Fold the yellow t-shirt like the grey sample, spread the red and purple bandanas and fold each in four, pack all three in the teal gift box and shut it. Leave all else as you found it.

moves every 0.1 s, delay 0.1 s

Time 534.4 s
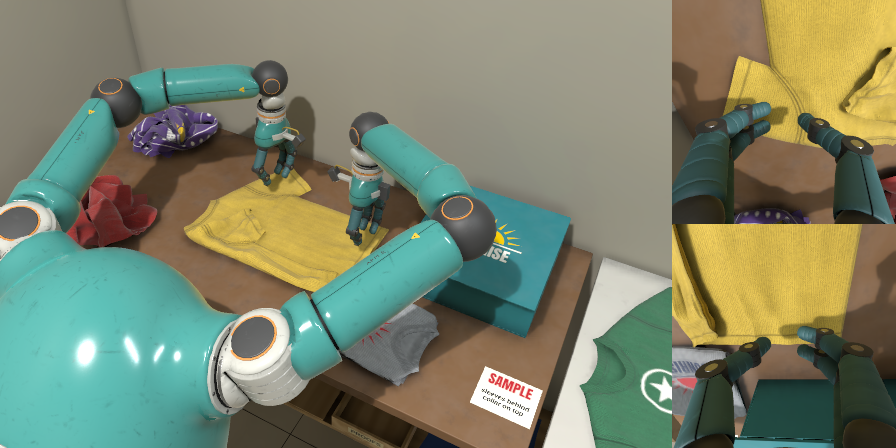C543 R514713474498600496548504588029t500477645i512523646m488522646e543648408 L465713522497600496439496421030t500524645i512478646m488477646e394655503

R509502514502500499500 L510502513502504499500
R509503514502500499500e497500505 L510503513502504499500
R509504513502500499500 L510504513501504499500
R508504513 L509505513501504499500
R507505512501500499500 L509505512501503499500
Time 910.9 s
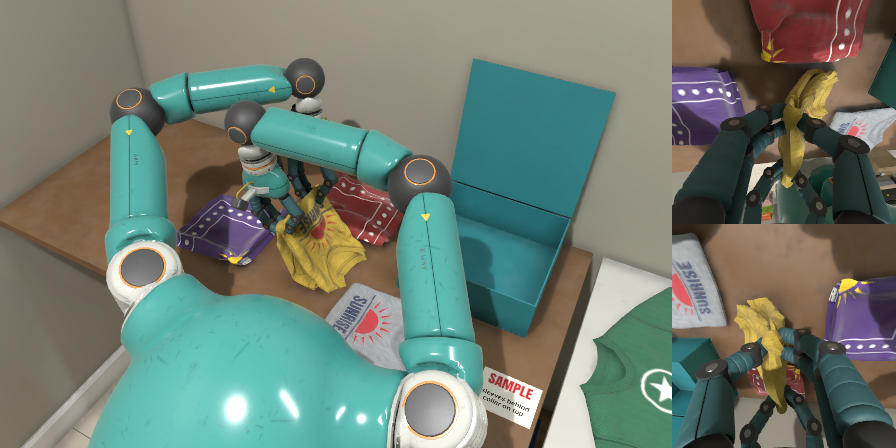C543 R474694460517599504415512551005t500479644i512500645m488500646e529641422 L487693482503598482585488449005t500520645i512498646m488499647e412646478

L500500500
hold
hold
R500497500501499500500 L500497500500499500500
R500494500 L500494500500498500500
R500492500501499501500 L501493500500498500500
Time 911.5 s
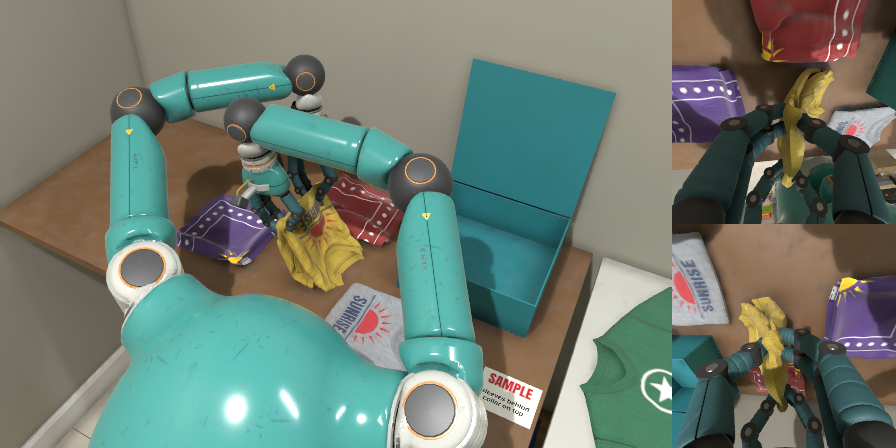C543 R474692460517598505414512550005t500479644i512500645m488500646e529640422 L487692482503598482585488449005t500520645i512498646m488499647e412646478

R500492500 L501493500
R501492500 L501492500
R501491499501500500500 L500491499
R501490499 L500490499501500501500
R501490499501499501500 L501490500501499501500
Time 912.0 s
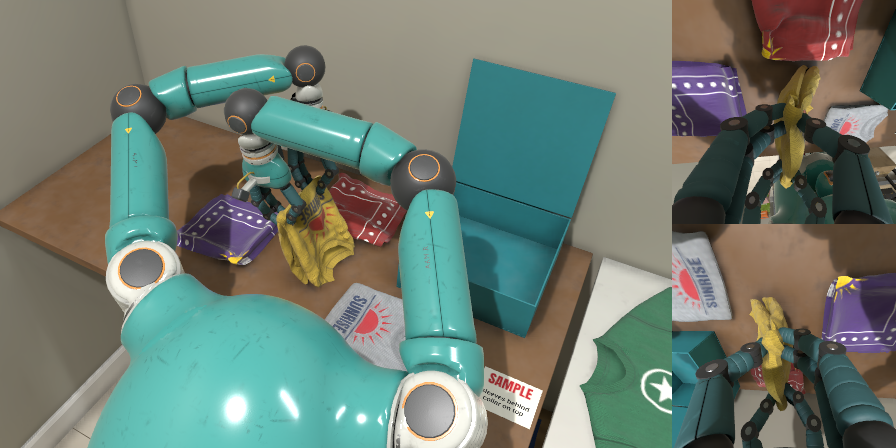C543 R474687460516598507414510550005t500479644i512500645m488500646e530638421 L487687482503598482586489451005t500520645i512498646m488499647e413644477

R501490499 L502489500
R502489499 L501489499
R502489499 L501489499500500501500
R502489499500499500500 L502488499500499501500
R502488499 L503488499
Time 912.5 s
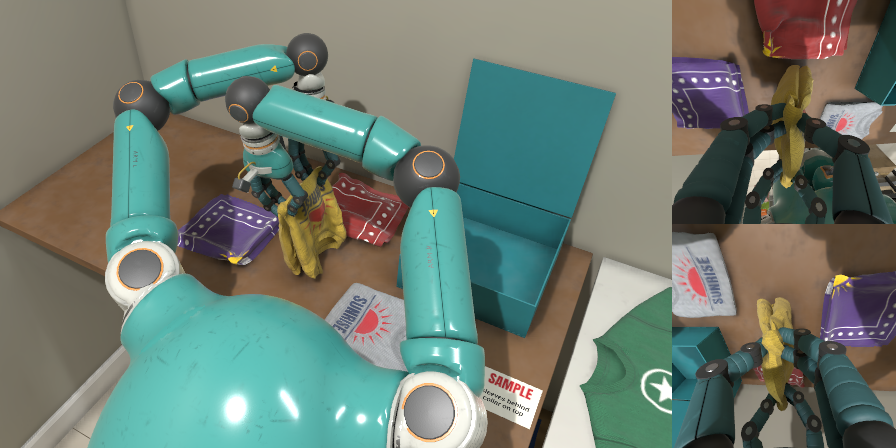C543 R475681459515599508413509549005t500479644i512500645m488500646e531636420 L488681481501598483587490451005t500520645i512498646m488499647e415642477

R503487498501499501500 L502488499
R503487498e503491496 L501488499500499501500
R503487498500499500500e502491495 L502487499
R504487498500498500500e501492496 L502486499500498500500
R505487498500497500500 L503486500500497500500
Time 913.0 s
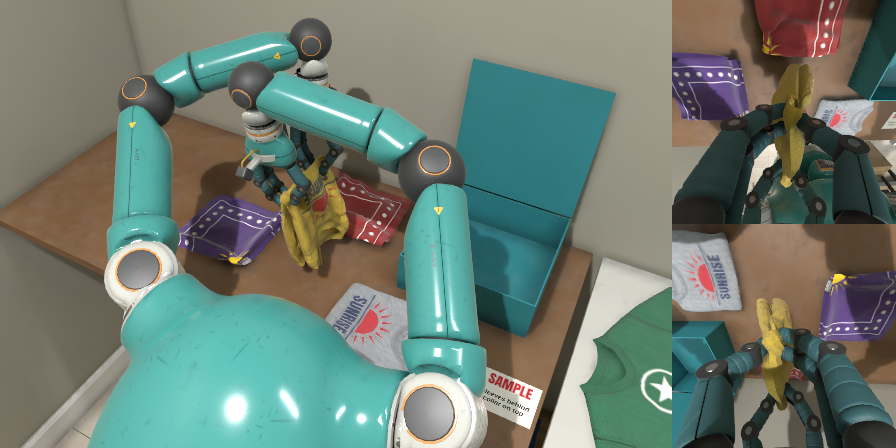C543 R477674458514599509412508547005t500479644i512500645m488500646e532632418 L489674481501598483588491453005t500520645i512498646m488499647e418639476

R507486498500495500500 L503486500500495500500
R509485498500492500500 L503486501500492500500
R511485498500490500500 L503485502500490500500
R513485498500488500500 L503485503500488500500
R515486499500487500500 L503486503500487500500e503490496
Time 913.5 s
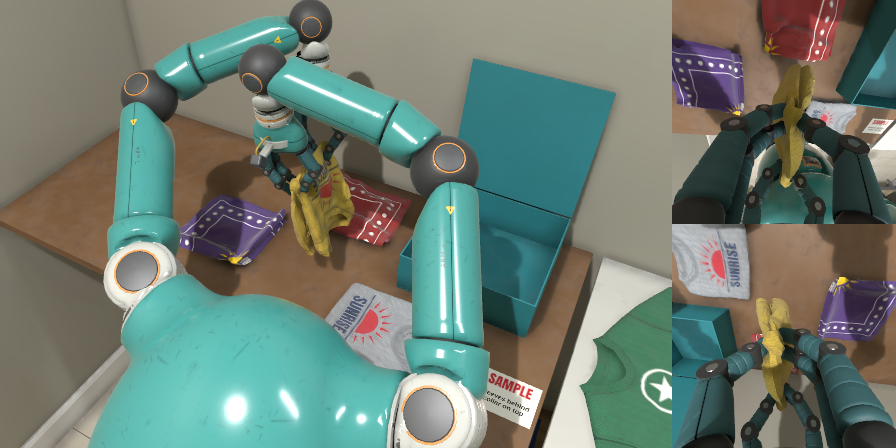C543 R481666457512599511406508534004t500479644i512500645m488500646e536629416 L490666481504598483594491466005t500520645i512498646m488499647e420636475

R516487499499486499500 L504486503500486501500
R517487499499486499500 L504487502500486500500
R517488500500486500500 L504488502499486500500
R516489500500487500500 L505489502499487500500
R517490500500488500500 L506490501500487500500
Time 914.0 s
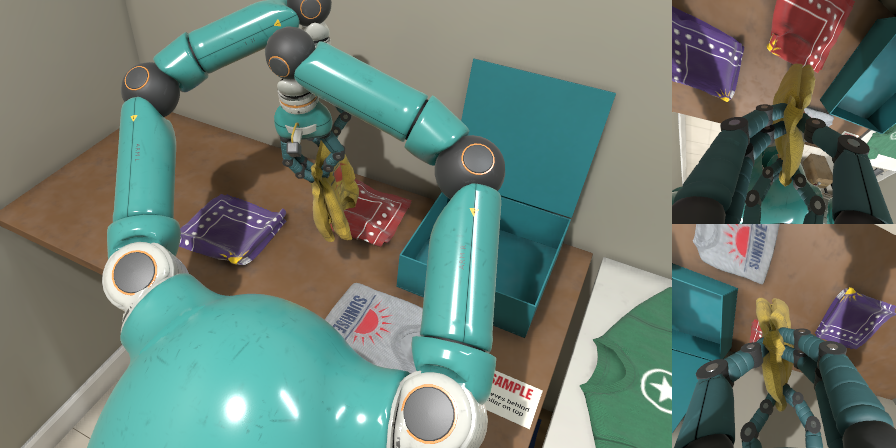C543 R490659457509599514401508509004t500479644i512500645m488500646e544627414 L493659483508598483599491492004t500520645i512498646m488499647e422632473

R518491500500488499500 L506491500500487499500
R518492500499487499500 L506492500500488499500
R518492501499487498500e513497493 L506493500500488499500
R518492501500488498500e512492490 L507493499500488498500
R518493500500488498500e512491489 L508493498500488498500
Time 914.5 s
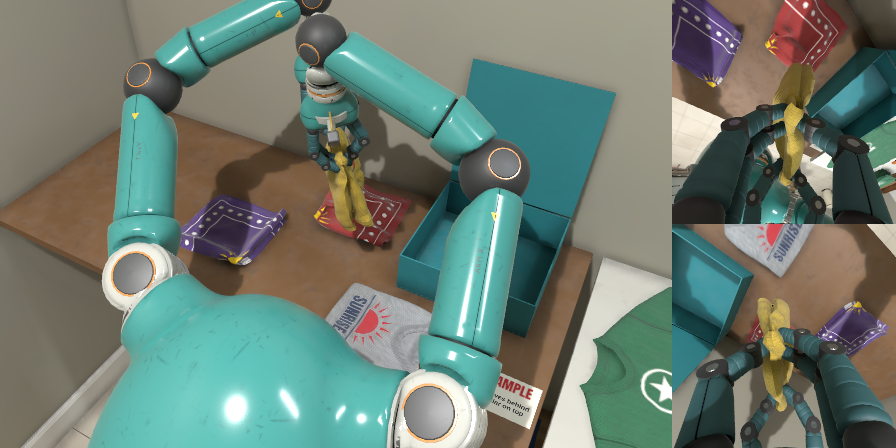C543 R500655457508599515402510485004t500479644i512500645m488500646e552627412 L496655483513598486598489515004t500520645i512498646m488500647e423629472

R518494500499488498500e512495492 L508493498500488498500
R518494501500489497500 L508494499500488498500
R518495502500489497500 L508495499500489498500
R517496501500489498500 L508496498501489498500
R517496501500490498500 L508496497501490498500
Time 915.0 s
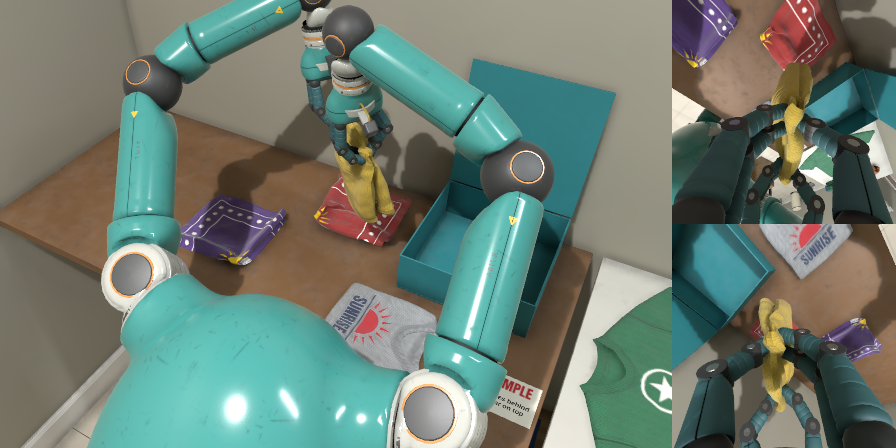C543 R510651458509598517408515464004t500479644i512500645m488500646e558625408 L501651482519597489592486536004t500520645i512499645m488500646e424627471

R516496501500491498500i500487493e509497493 L508497497500490498500
R513497501500492498500e507492490 L507497498500491498500
R508498501500495498500e504494493 L504498499
Re501498497
hold
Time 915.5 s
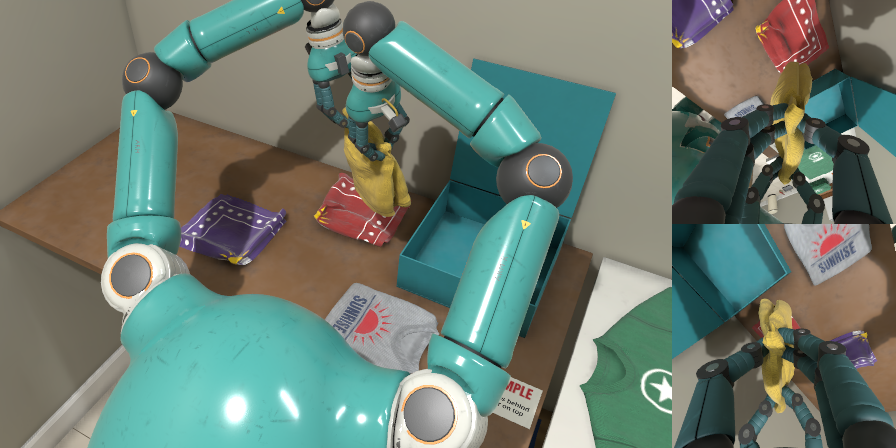C543 R517650458510598518414518452004t500480644i512500645m488500646e563623405 L504650481523597493586483548003t500520645i512499645m488500646e425626470

R500500500
hold
hold
hold
hold
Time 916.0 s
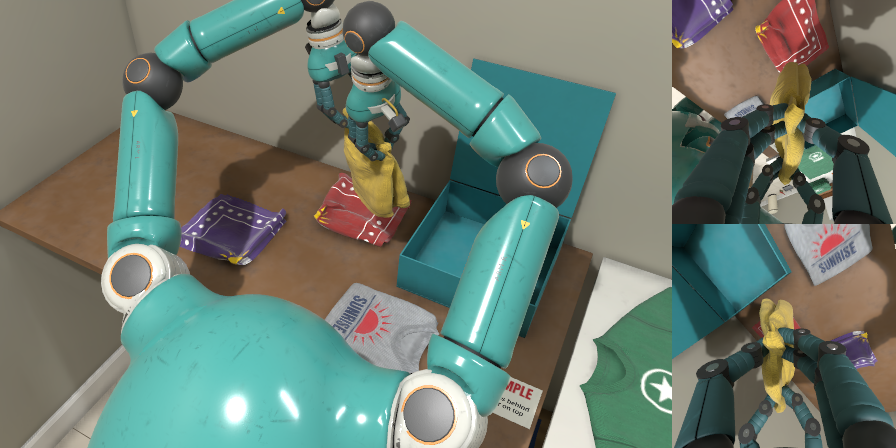C543 R517650458510598518414518452004t500479644i512500645m488500646e563623404 L504650481523597493586483548003t500520645i512499645m488500646e425626470

hold
hold
hold
hold
hold
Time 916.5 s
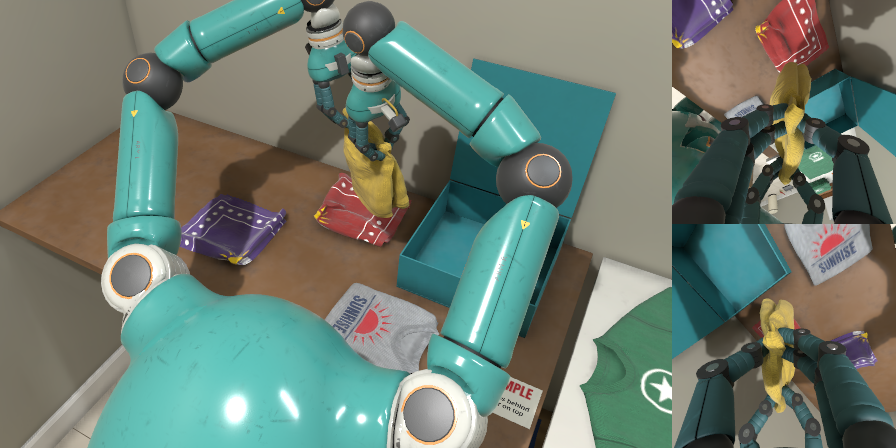C543 R517650458510598518414518452004t500479644i512500645m488500646e563623404 L504650481523597493586483548003t500520645i512499645m488500646e425626470

hold
hold
hold
hold
hold
hold
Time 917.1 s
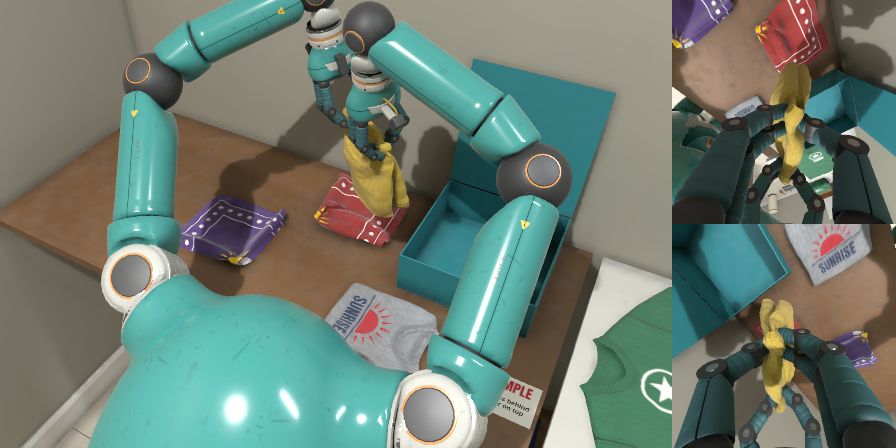C543 R517650458510598518414518452004t500479644i512500645m488500646e563623404 L504650481523597493586483548003t500520645i512499645m488500646e425626470

hold
hold
hold
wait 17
R506499500500498500500 L504500499501497499500
R512499501500496500500 L509499498501495499500
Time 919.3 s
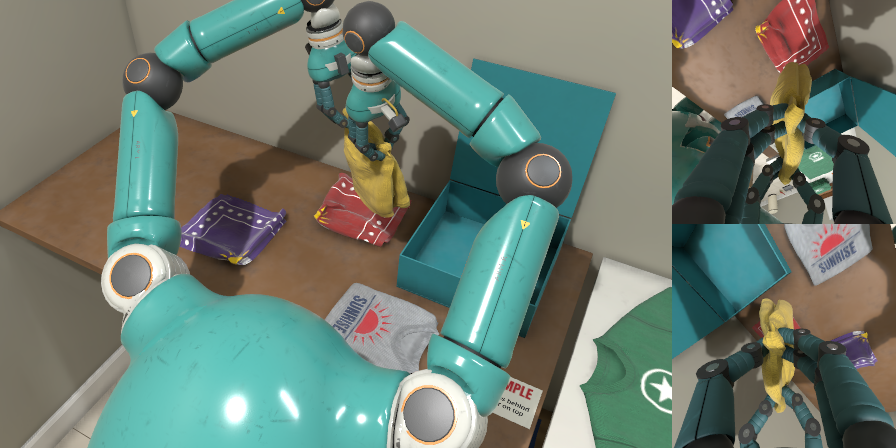C543 R517650458510598518414518452004t500480644i512500645m488500646e563623404 L504650481524597493586483549003t500520645i512499645m488500646e425626470

R516499500501495499500 L512499498501495499500e506494496
R517500500501494499500 L513500498501495499500
R518500501501494499500 L513500497502495499500
R519500501501494498500 L514500497502494499500
R520500500501494498500 L516500498501493499500
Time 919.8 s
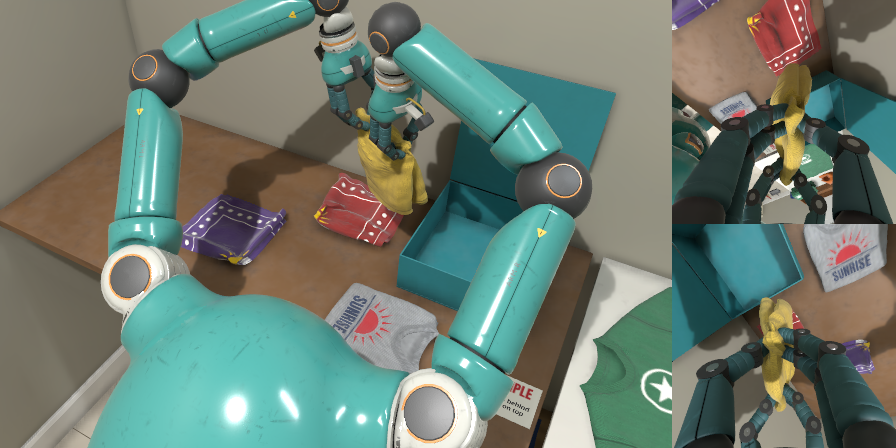C543 R526650459510597520420520444004t500480644i512500645m488500646e569625402 L511650480526597498580480556003t500520645i512499645m488500646e428624468

R521500500501494499500 L517500498501494499500
R522500501501494499500 L517500497502494499500
R522500501501494498500 L518500497502493499500
R523500501501494498500e513502490 L519500497502493499500
R524500501501494499500 L519500497502494499500e517502500
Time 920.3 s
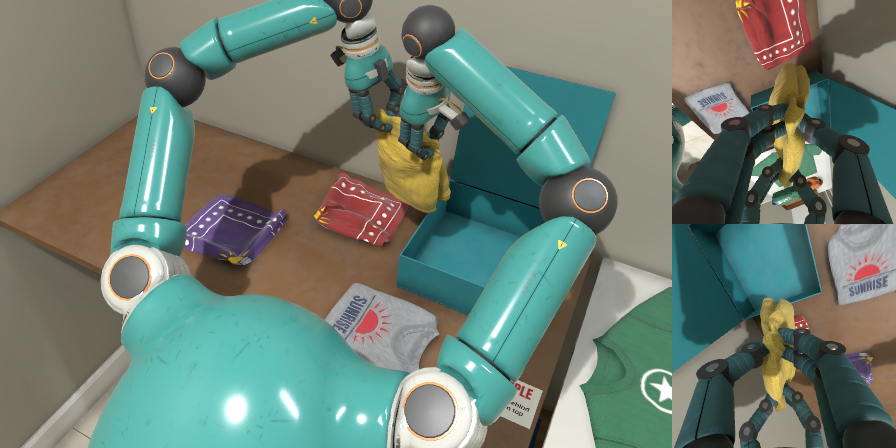C543 R538650459510597523428523435004t500480644i512500645m488500646e576628398 L521650479527596504572477565003t500520645i512499645m488500646e435622467

R524500501501494499500 L520499497502494499500e519504500
R524500501502494498500 L521500498502494499500e518500496
R524500501502494498500 L521500497502494498500e516496493
R525499501502494498500 L521500497502494498500
R525500501501495499500 L521501498502494499500
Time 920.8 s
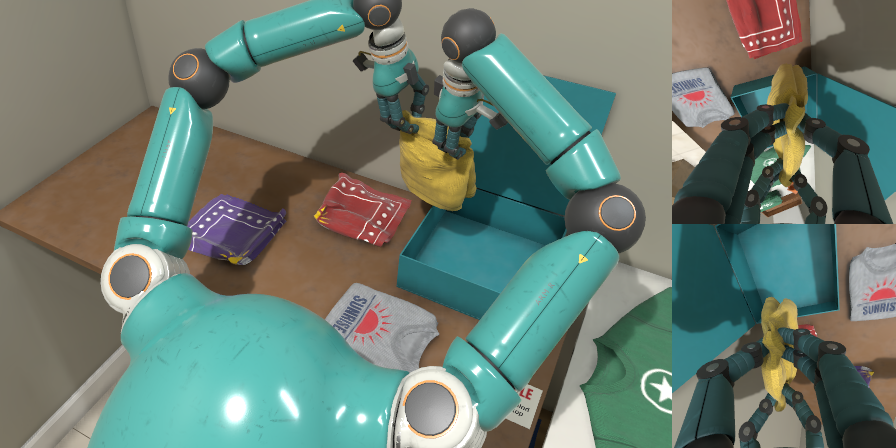C543 R551650460510596527436527428003t500480644i512500645m488500646e584630393 L532650477529595511564473572003t500520645i512499645m488500646e445621465

R524501502501495499500 L522500498502494499500
R524501502502495498500 L522500497502495499500
R524501501502495498500 L521501498503495499500
R523501501502495499500 L520502498503495499500
R523502502502496499500 L520502498502495499500
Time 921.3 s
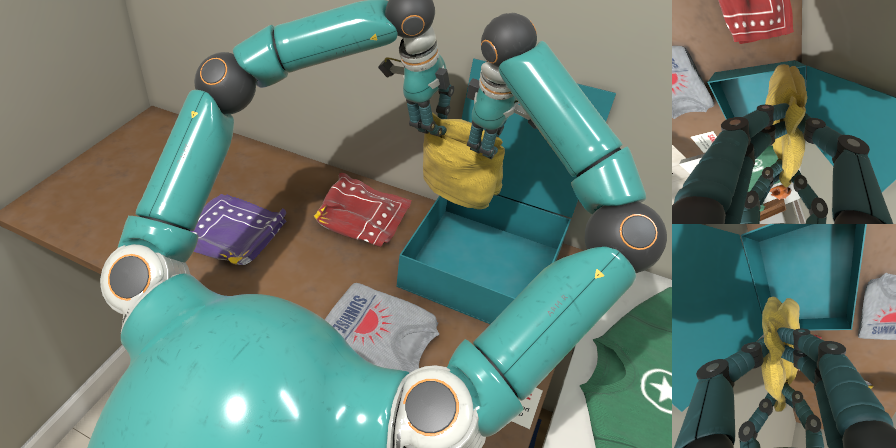C543 R565650461509595531444531423003t500480644i512500645m488500646e590634388 L544650476529594518556469577003t500520645i512499645m488500646e456621460

R522503502502496499500 L520502499502496499500
R521503501502496499500 L520503499502496500500
R520503501501497499500 L519503499502496500500
R520502501501497499500e506503491 L518503499502496499500
R518502502502497499500e505501493 L517503499502497499500
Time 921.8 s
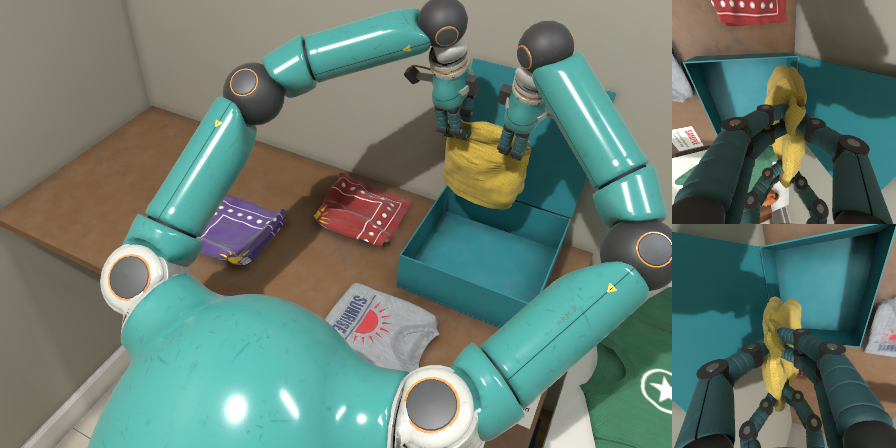C543 R577652462508594534450534420003t500480644i512500645m488500646e594637384 L555652476528593523549466580003t500520645i512499645m488500646e467622454

R517503502502497499500e505502493 L516502499502497499500
R516503501501498499500e505504494 L515502499
R515503501501498499500 L515502500501498500500
R514502501501498499500 L514502500502498500500
R513502501501498499500 L512503500502498499500
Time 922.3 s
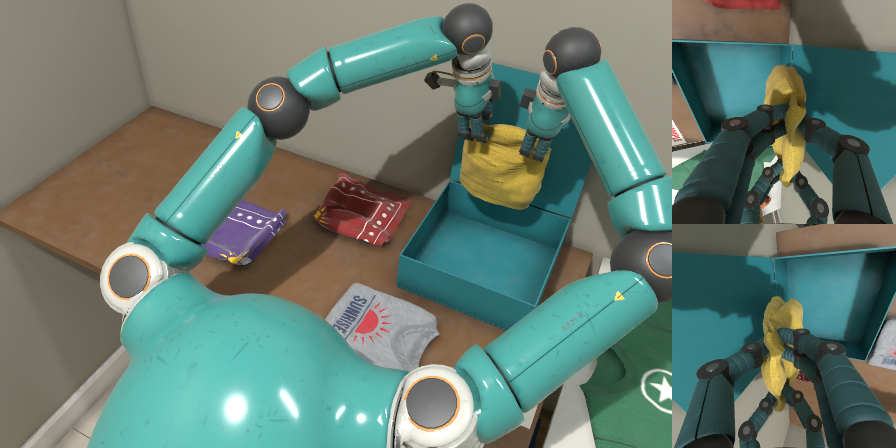C543 R586653463508593537454537419003t500480644i512500645m488500646e597639381 L563653475527592527545463581003t500520645i512500645m488500646e477624448

R507501500 L506501500
hold
hold
hold
hold
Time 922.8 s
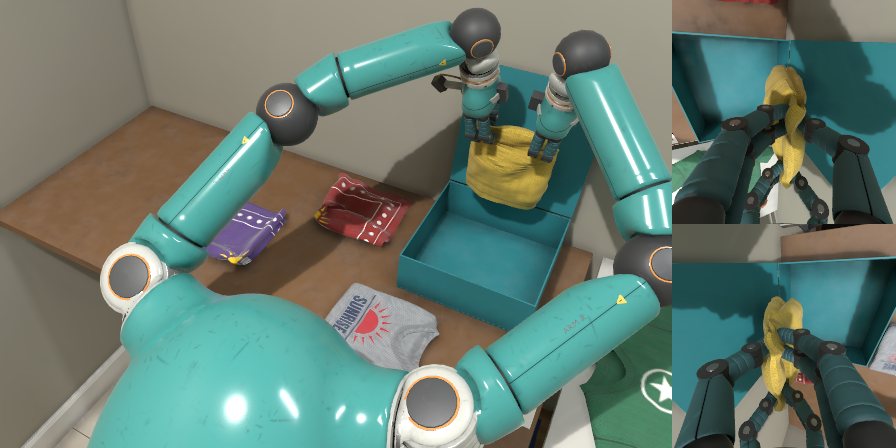C543 R588654463508592538456537419003t500480644i512500645m488500646e598640380 L566653475528592528544462581003t500520645i512500645m488500646e480626446

hold
hold
hold
hold
hold
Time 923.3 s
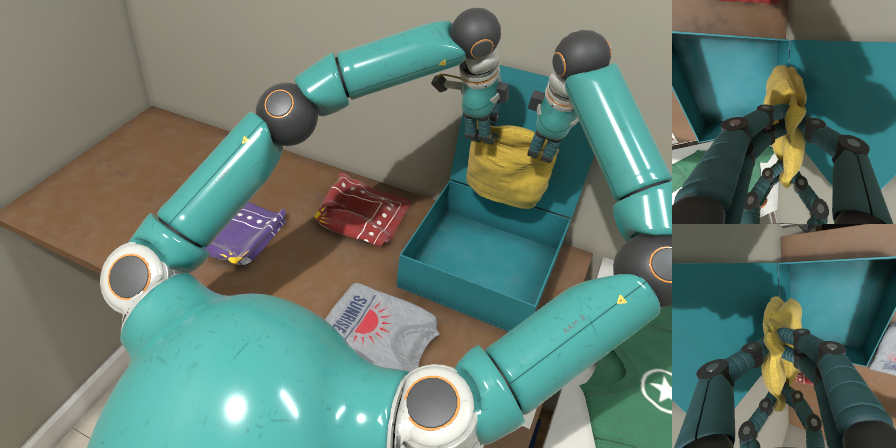C543 R588654463508592538456537419003t500480644i512500645m488500646e598640380 L566653475528592528544462581003t500520645i512500645m488500646e480625446

hold
hold
hold
hold
hold
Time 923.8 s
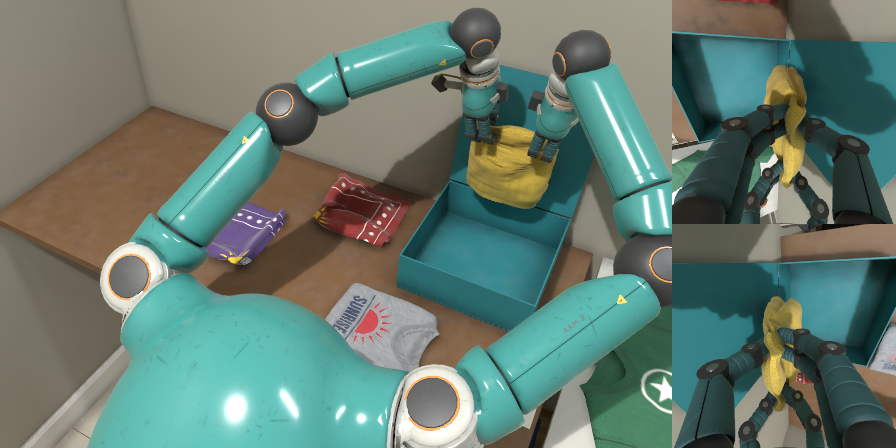C543 R588654463508592538456537419003t500480644i512500645m488500646e598640380 L566653475528592528544462581003t500520645i512500645m488500646e480625446

hold
hold
hold
hold
hold
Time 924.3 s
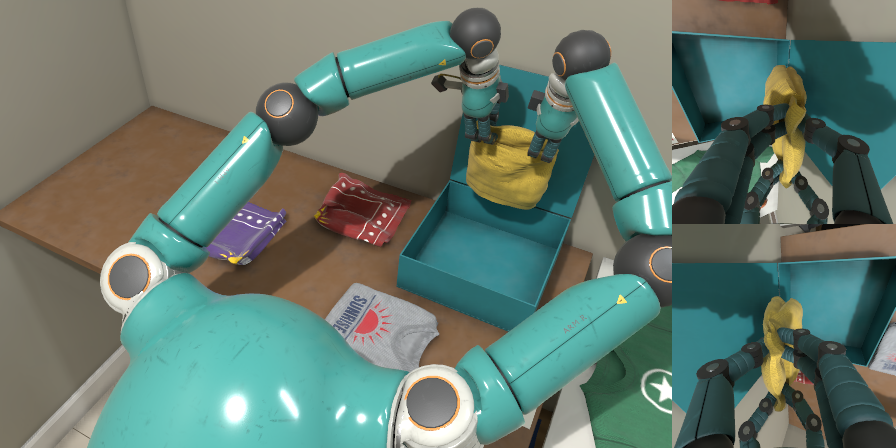C543 R588654463508592538456537419003t500480644i512500645m488500646e598640380 L566653475528592528544462581003t500520645i512500645m488500646e480625446

R502503503501500500500 L501504502
R503506505 L502508504
R504508506501500499500 L503510506501500500500
R503509507 L503509507
R503510507502500499500 L503510507501500499500
R504511507502500499500 L504511507502500499500
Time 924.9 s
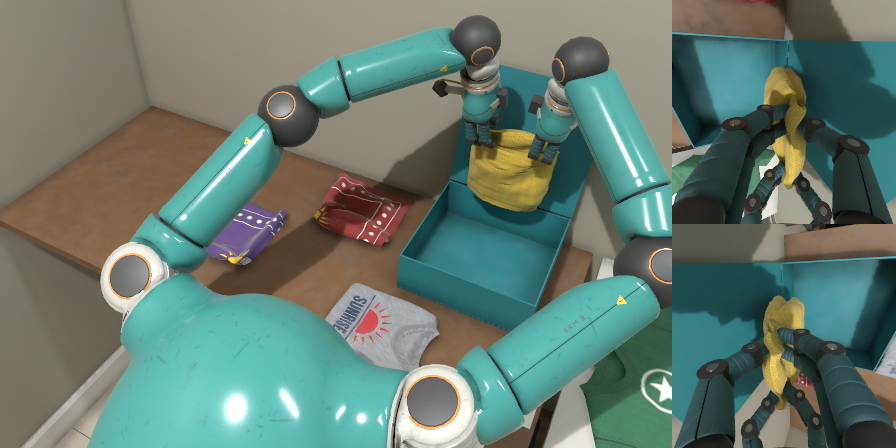C543 R590657465509592539456539419003t500480644i512500645m488500646e598641380 L567657478528592529544461581003t500520645i512500645m488500646e481627447

R504511507502500499500 L503511507
R503512507 L503512506502500499500
R503513506501500499500 L503513507
R502513506502500499500 L503513507501499499500
R503513505 L503513505
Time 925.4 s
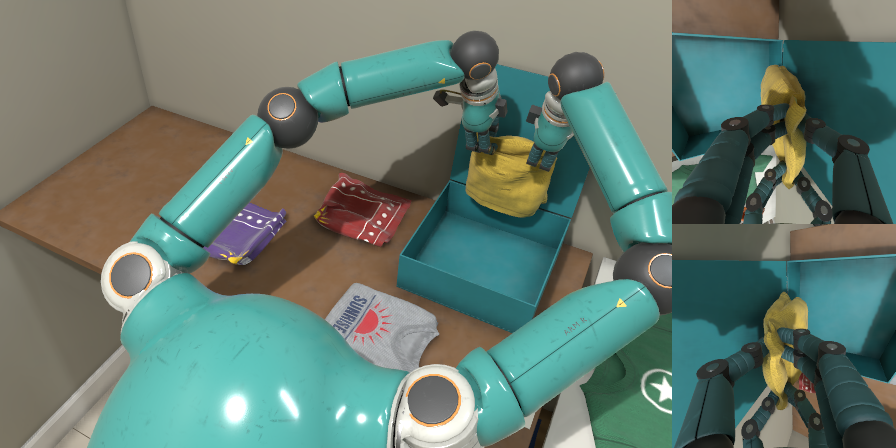C543 R591664469511590542457542420003t500480644i512500645m488500646e600645381 L569664482529590532544458580003t500520645i512500645m488500646e480630450

R503513504 L502513504501500499500
R502514504501500499500 L501514504
R501514504 L501515504501500500500
R501515503501500500500e502502498 L501514503501500500500
R502515503501500500500 L501514502501500499500
